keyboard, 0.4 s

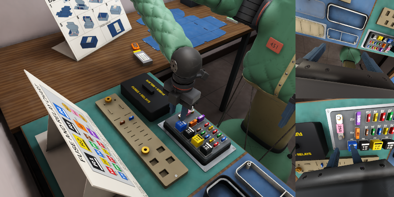R 120 603 583, 0 100 1, 72 0 -69, 34. L 356 407 329, 0 100 0, -62 0 79, 110. Camera 686, 2 68 74, 100 -3 0

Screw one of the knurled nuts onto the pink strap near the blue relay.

R> a74 r1 s78 q19 L> a1
